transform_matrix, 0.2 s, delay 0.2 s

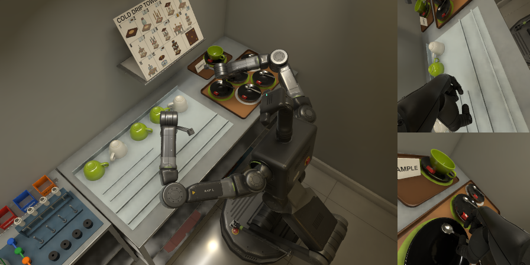R 581 -327 44, -6 -7 -100, 14 -99 6, 8, tips 17 31 106, 18 64 108, 6 43 74, -10 40 66, -21 39 60. L 494 287 156, 1 49 -87, -39 80 44, 13, tips 17 -27 107, 17 -67 108, 6 -43 74, -10 -40 66, -21 -39 60. Base. Camera -79 754 1284, 37 -45 -81, -77 -64 0
right matrix: 0.988 0.143 -0.056 0.581 0.139 -0.988 -0.066 -0.327 -0.065 0.058 -0.996 0.044; gripper: 0.008; thumb: 0.017 0.031 0.106; index: 0.018 0.064 0.108; middle: 0.006 0.043 0.074; ring: -0.010 0.040 0.066; little: -0.021 0.039 0.060
left matrix: -0.919 -0.395 0.009 0.494 -0.341 0.804 0.487 0.287 -0.199 0.444 -0.874 0.156; gripper: 0.013; thumb: 0.017 -0.027 0.107; index: 0.017 -0.067 0.108; middle: 0.006 -0.043 0.074; ring: -0.010 -0.040 0.066; little: -0.021 -0.039 0.060
base: 0.000 0.000 0.000

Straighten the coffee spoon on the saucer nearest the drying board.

right matrix: 0.987 0.152 -0.055 0.581 0.148 -0.987 -0.068 -0.327 -0.065 0.058 -0.996 0.017; gripper: 0.001; thumb: 0.017 0.036 0.106; index: 0.018 0.059 0.108; middle: 0.006 0.044 0.074
left matrix: -0.919 -0.395 0.009 0.494 -0.341 0.805 0.486 0.287 -0.199 0.443 -0.874 0.156; thumb: 0.017 -0.027 0.106
